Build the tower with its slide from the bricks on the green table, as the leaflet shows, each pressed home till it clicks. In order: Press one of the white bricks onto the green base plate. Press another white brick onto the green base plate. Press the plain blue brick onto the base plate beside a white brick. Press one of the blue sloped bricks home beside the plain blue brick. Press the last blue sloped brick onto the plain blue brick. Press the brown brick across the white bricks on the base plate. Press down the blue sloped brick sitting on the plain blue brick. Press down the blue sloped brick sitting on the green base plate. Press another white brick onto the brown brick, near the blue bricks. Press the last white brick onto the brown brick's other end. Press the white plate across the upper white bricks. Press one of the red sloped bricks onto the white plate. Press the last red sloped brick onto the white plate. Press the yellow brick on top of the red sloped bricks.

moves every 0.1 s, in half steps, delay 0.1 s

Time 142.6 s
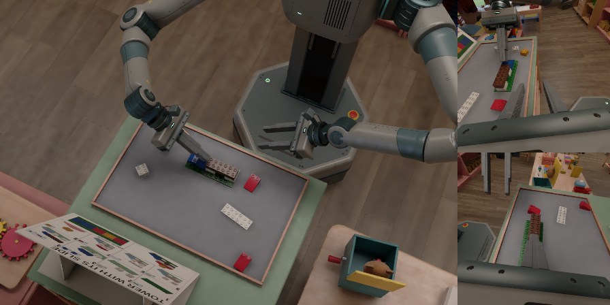C565 R491881422567567468457500410000e437855526 L532875438424560524530500596046e654796397

R500538506
R499526504505500503500
R501510504502500501500
R501498502501500502500
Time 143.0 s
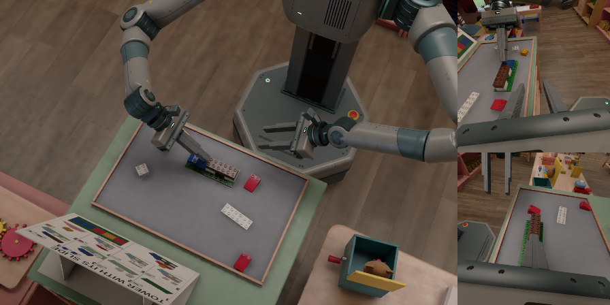C565 R491881422568566468457500410000e437856526 L532875437424560524530500596046e654796396

R497488503
R488484508
R477486515
R468498519
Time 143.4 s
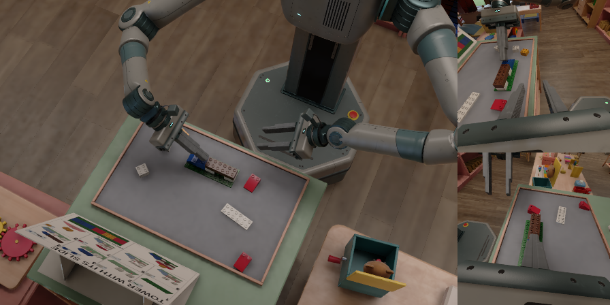C565 R489880422567567468457500410000e436855526 L531875437424560524530500596046e654796397

R464514521500500500500
R471526516
R480532512
R491530507
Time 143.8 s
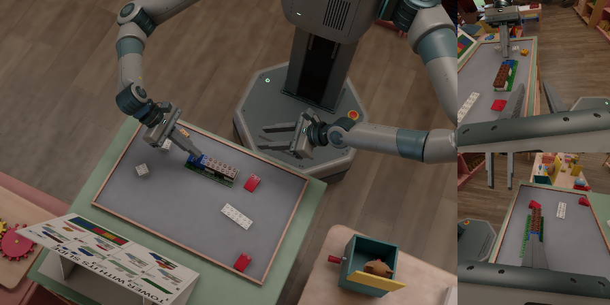C565 R484882425567567468457500410000e435854530 L531875437424560524530500596046e654795397

R497526503
R501522502501500502500
R501522504503500503500
R501524504
